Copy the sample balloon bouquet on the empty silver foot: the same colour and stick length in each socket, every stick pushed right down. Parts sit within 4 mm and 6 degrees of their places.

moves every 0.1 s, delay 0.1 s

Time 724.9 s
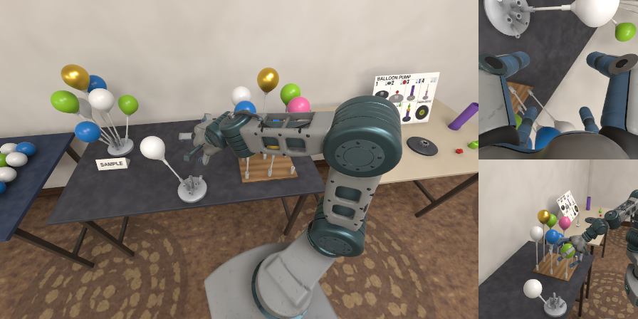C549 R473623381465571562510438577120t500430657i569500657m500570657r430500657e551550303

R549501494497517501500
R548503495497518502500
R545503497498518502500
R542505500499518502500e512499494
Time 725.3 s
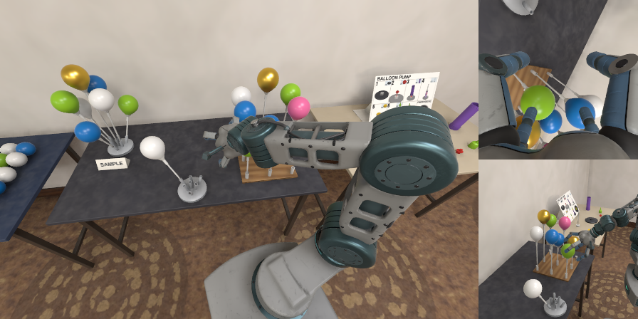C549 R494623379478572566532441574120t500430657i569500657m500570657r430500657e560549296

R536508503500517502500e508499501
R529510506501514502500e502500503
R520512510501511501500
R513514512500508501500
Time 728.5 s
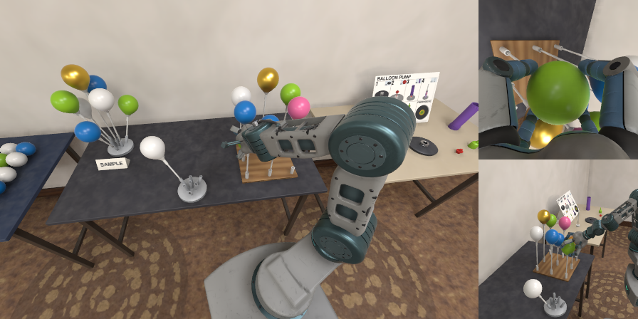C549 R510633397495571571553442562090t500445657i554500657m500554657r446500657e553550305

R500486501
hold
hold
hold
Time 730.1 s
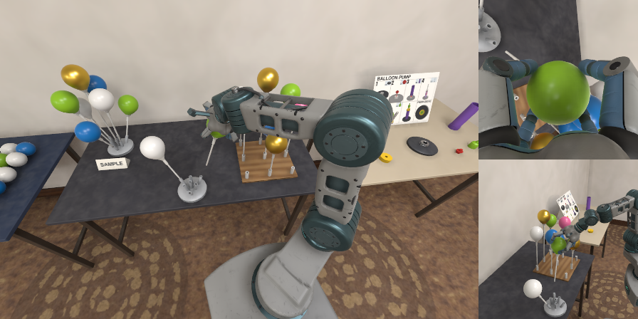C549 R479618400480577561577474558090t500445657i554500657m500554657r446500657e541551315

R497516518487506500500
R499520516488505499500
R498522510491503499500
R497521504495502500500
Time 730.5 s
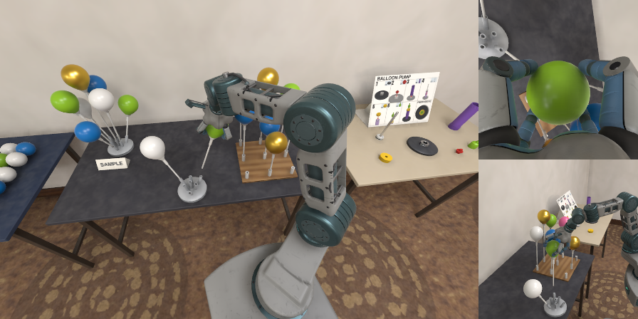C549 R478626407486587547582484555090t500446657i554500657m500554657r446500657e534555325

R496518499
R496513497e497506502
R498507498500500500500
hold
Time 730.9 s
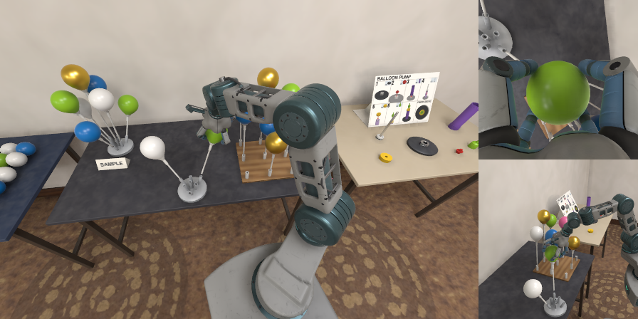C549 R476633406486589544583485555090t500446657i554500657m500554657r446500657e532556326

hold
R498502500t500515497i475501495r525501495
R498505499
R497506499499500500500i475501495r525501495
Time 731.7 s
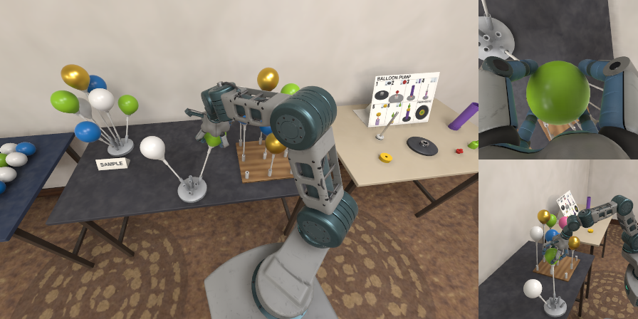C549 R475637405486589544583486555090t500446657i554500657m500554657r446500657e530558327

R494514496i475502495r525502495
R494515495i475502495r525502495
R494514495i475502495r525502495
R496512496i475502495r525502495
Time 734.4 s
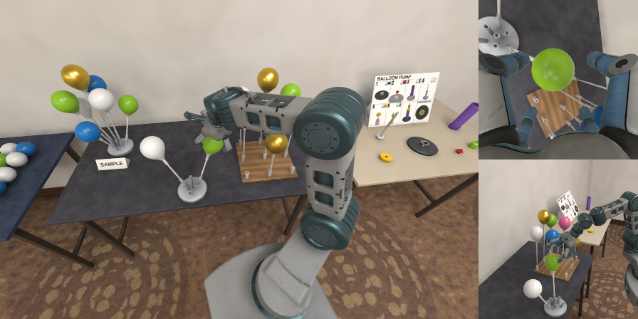C549 R479625395481581555578479559120t500430657i570500657m500569658r431500657e542551314

R524479498514489498500
R528477500512488496500
R533475505510487493500
R537476510508487490500
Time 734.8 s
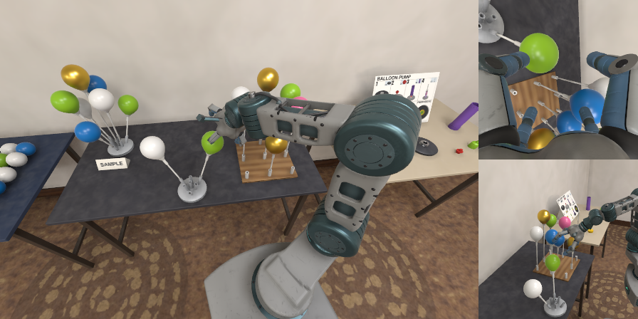C549 R490615395474571565565463566120t500430657i570500657m500569658r431500657e555549304

R540479517506488488500
R540482521506490488500
R534488523508492489500
R526495522509493491500
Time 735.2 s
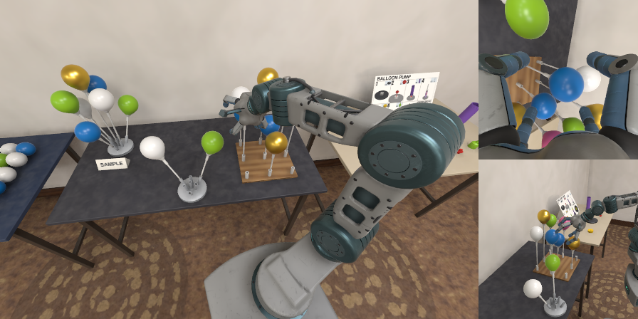C549 R506608403476569569546446570120t500430657i570500657m500569658r431500657e560549300

R514504522508496494500
R506510521505498496500
R500512517503499498500
R498509512
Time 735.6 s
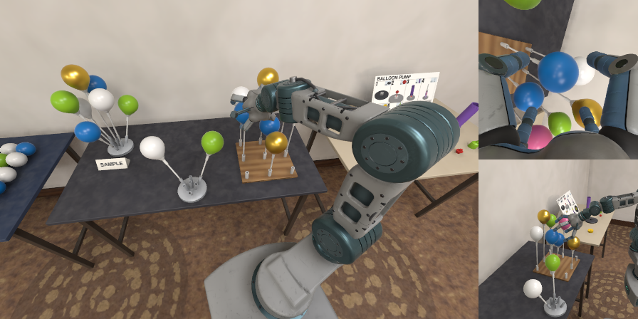C549 R510611412477565573539437568120t500430657i570500657m500570658r431500657e559549304

R498505506
hold
hold
hold
R498508509
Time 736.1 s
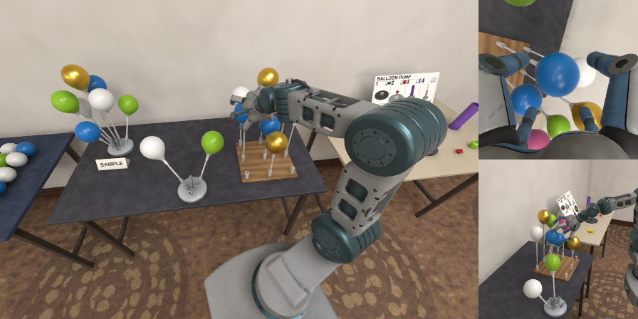C549 R510612414477564573539437567120t500430657i570500657m500570658r431500657e558550306

R495517519
R493522524
R493520522t500506500i494500500m500495500r506500500
R495515516i489500500m500489500r511500500e492510518
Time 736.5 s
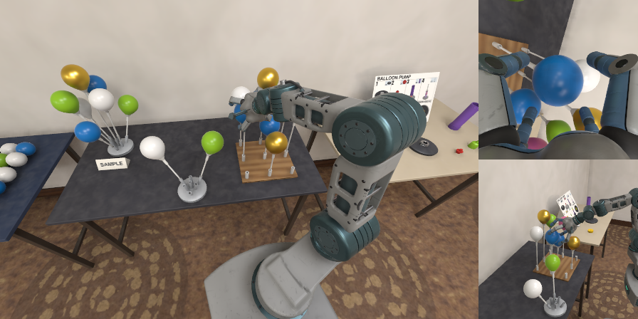C549 R508619421477564573539437567120t500431657i569500657m500569658r431500657e553552315

R496511511t500506500r505500500e495507511
R499505505t500506501i495500500m500496500r505500500
Rt500502501m500499500
Rt500506500i492500500m500493500r510500500
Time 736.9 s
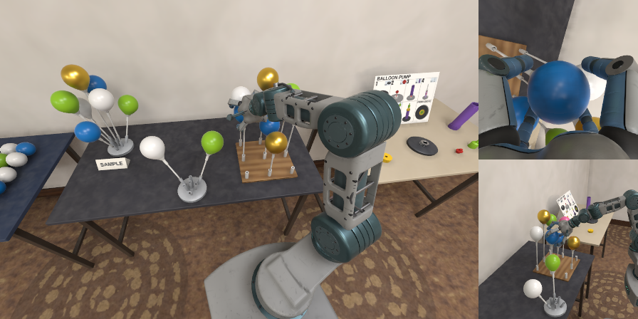C549 R507623425477564573539437567103t500439657i560500657m500560658r438500657e551553318

Rt500502500i498500500m500498500r503500500
Rt500505500i493500500m500493500r507500500
Rt500509500i499500500m500491500r501500500
Rt500512500i499500500m500488500r501500500
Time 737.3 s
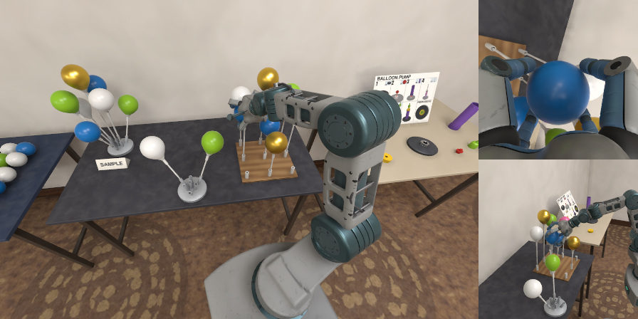C549 R506622425477564573539437567094t500443658i556500658m500556658r444500658e551553318

Rt500502499i495500499m500496499r505500499
Rt500507499i484500498m500486498r516500498
Rt500513497i475500495m500476494r525500495
R500499500t500516497i474500495m500474494r526500495
R500493500
R500485500
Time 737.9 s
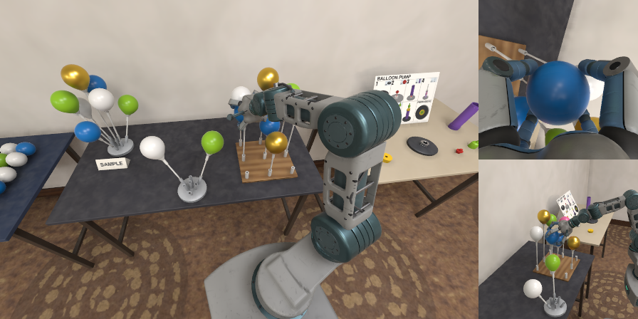C549 R506622425477564573539437567089t500445657i554500657m500554658r446500657e551553318

R500477500
R500473500
R500473500
R500477500
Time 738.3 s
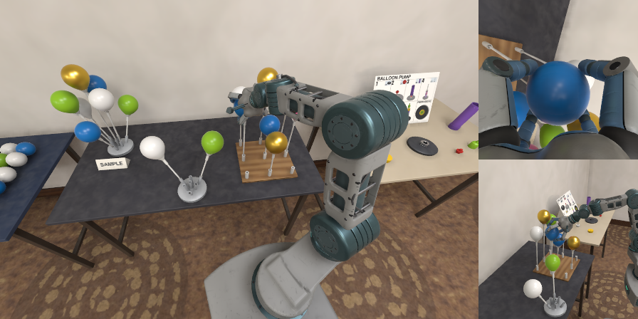C549 R506612425477564573539437567089t500445657i554500657m500554658r446500657e553552315

R499486500
hold
hold
hold
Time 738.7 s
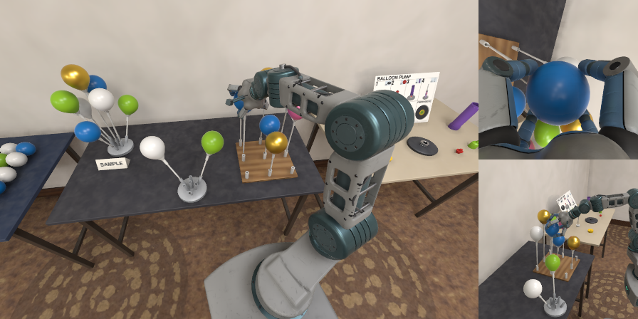C549 R506607425477564573539437567089t500445657i554500657m500554658r446500657e553551315

R497490501
R492480501499499500500
R480477503497498501500
R468480504496497501500
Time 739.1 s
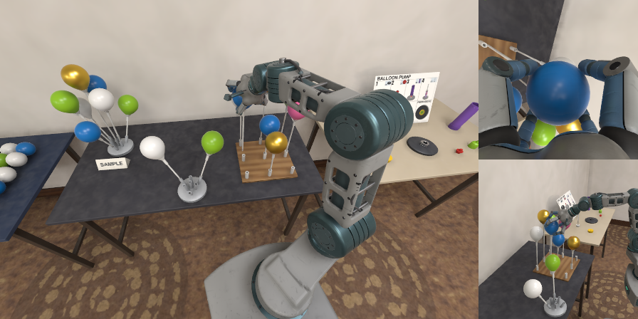C549 R502601426476565572538439569089t500445657i554500657m500554658r446500657e551551316

R457484505497496501500
R451487504498494501500
R450490501499494502500
R450492499500493503500
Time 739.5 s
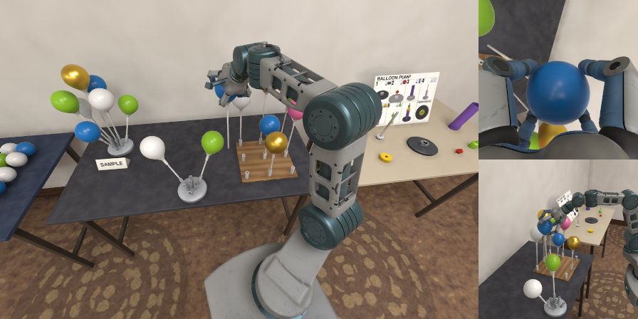C549 R483595427469568567534442574089t500445657i554500657m500554658r446500657e542552323

R450493494500493502500
R451493490499492502500
R452496485498492501500
R454497480497492501500e482506507
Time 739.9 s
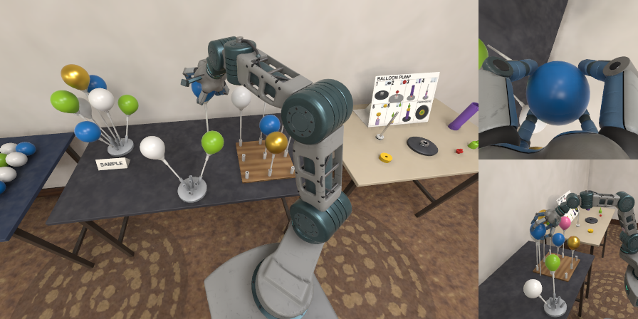C549 R462593423460568562527444579089t500445657i554500657m500554658r446500657e534554327

R455501476494492499500
R459505475492493498500
R463513478491495496500
R471520481492497496500
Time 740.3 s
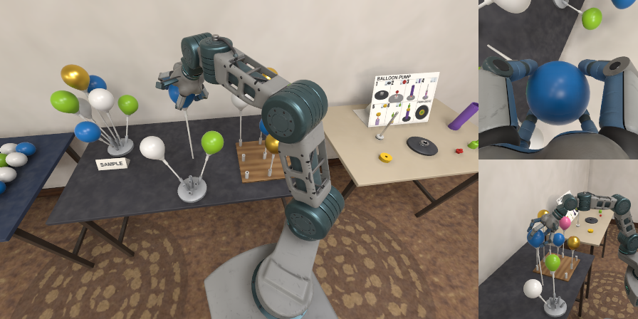C549 R446594414457574552519451585089t500445657i554500657m500554658r446500657e527556330

R483523486494498497500
R493523490
R498519494499500499500
R500514496
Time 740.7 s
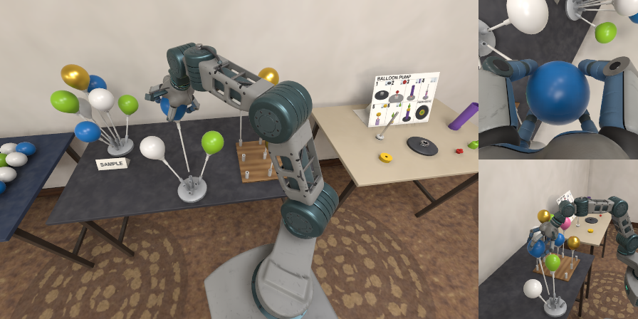C549 R439605408459579545515457589089t500445657i554500657m500554658r446500657e521557331

R500508498
hold
hold
R500500499499500500500
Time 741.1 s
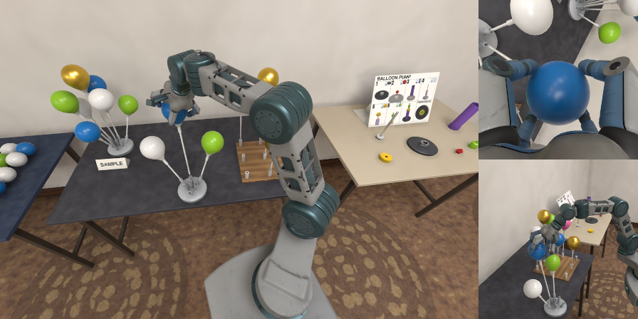C549 R440607407459579545515457589089t500445657i554500657m500554658r446500657e521557331

hold
hold
R500502500
R500505500
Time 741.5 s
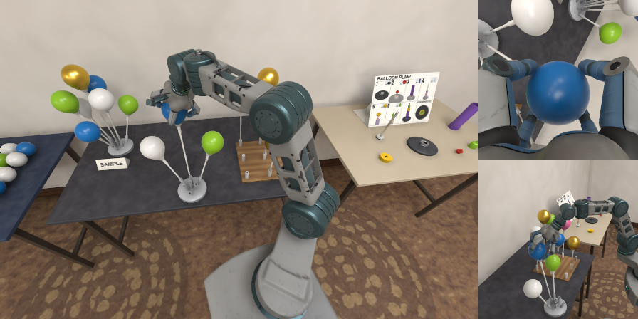C549 R440607407459580545515457589089t500445657i554500657m500554658r446500657e521557331

R501507499
R501507499
R500507498
R500509498i475501495r525501495
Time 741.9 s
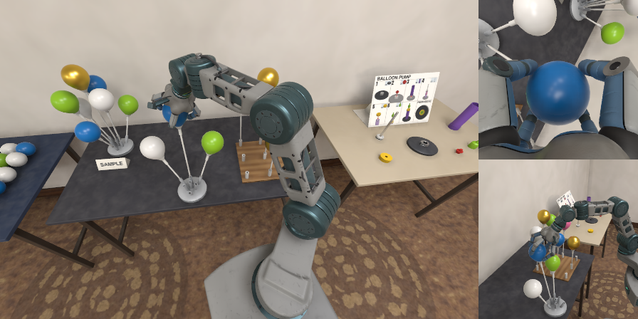C549 R440610407459579545515457589089t500445657i554500657m500554658r446500657e521557331

R501512497i475501495r525501495
R501515497i475501495r525501495
R500516496i475501495r525501495
R500515496i475501495r525501495
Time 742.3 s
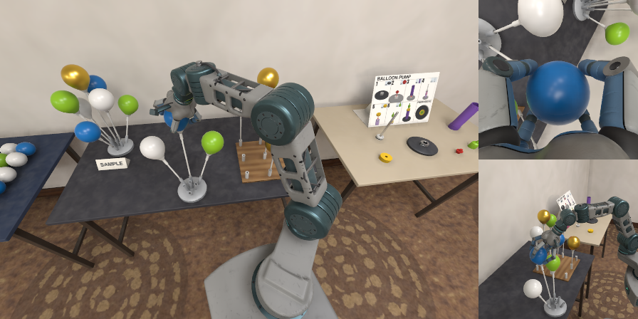C549 R440616406459579545515457589089t500445657i554500657m500554658r446500657e522558330

R501512497i475501495r525501495
R501509498i475501495r525501495
R500505499i475501495r525501495
Ri475502495r525502495
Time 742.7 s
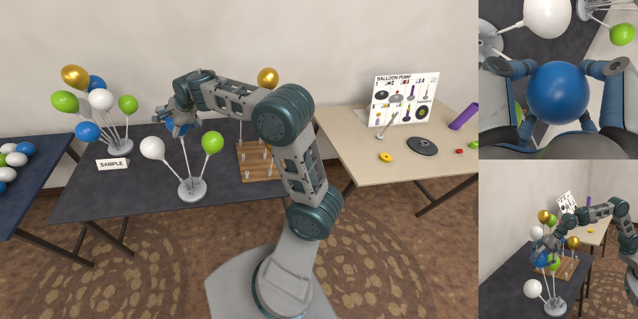C549 R440620405459579545515457589089t500446657i554500657m500554658r446500657e522558330

Ri475502495r525502495
Ri475502495r525502495
Rt500511499i481501497m500481497r519501497
Rt500504499i494500499m500494499r506500499
R500499500t500499500i501500500m500501500r499500500
Rt500497500i503500500m500503500r497500500
Rt500495500i505500500m500505500r495500500
Rt500485500i515500500m500515500r485500500
Rt500487500i513500500r487500500
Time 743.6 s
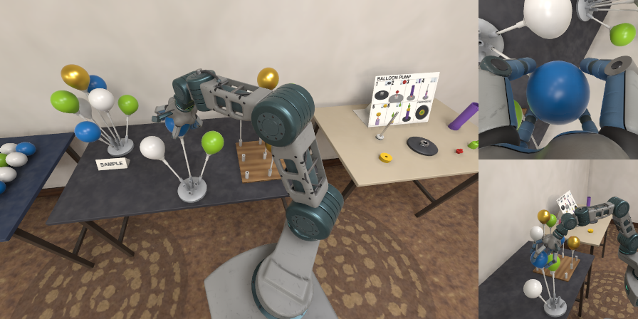C549 R440620405459580545515457589103t500438657i561500657m500560658r439500657e522558330

Rt500492500i509500500m500509500r491500500
hold
R500499500
R503493497
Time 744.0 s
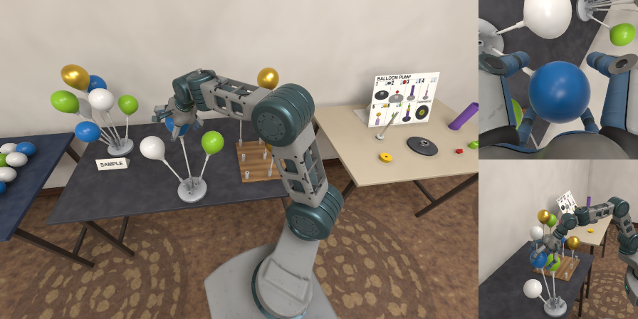C549 R440620405459580545515458589120t500430657i569500657m500569658r431500657e522558330

R508484493
R514474487501500500500
R521469485501501500500
R534474490504503502500
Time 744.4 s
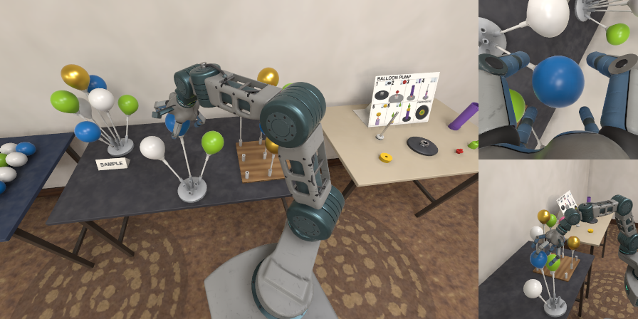C549 R446610400459579546515456589120t500430657i569500657m500569658r431500657e528554325

R546484497508505503500
R554493503509506502500
R555500507508507500500
R554505510506509499500
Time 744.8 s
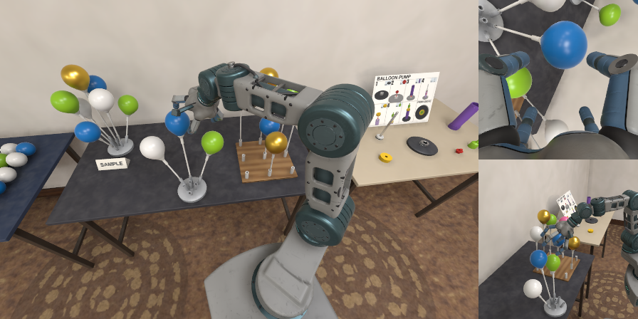C549 R467606401461571558524447581120t500430657i569500657m500569658r431500657e544550315

R553507511504509498500
R554507511503510497500
R554509512502511496500
R553510512501512495500
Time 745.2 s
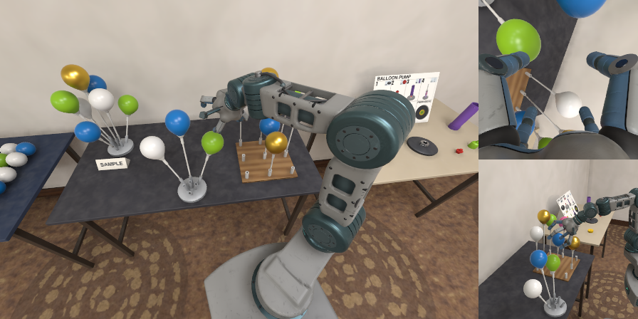C549 R490609406473569567533442574120t500430657i569500657m500569658r431500657e552549309

R552511513500512495500
R552512513498513495500
R551513513496513495500
R550515514493513495500
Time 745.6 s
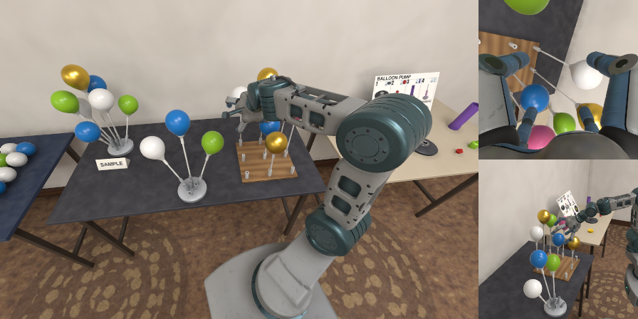C549 R510613411488572569541441569120t500430657i569500657m500569658r431500657e554549308

R547516514490513495500e496507517
R539517514488511496500
R531517513488509498500
R520518514490507499500
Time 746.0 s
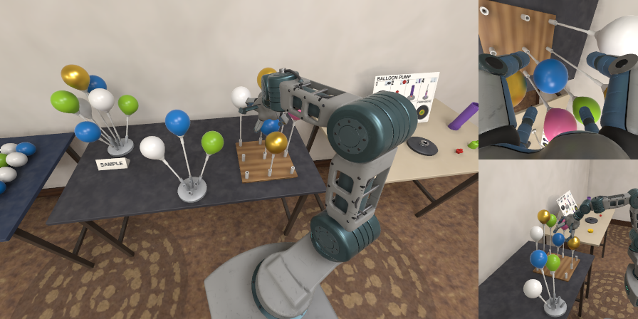C549 R530621417504583556550450570120t500430657i569500657m500569658r431500657e553552316

R513520513493504499500
R508517510496502499500
R504513508
R501507504
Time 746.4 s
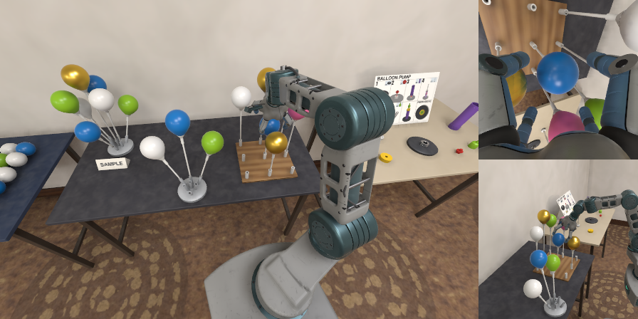C549 R534629422507587550553455572120t500430657i569500657m500569658r431500657e551554324

hold
hold
R500500500
R500502501
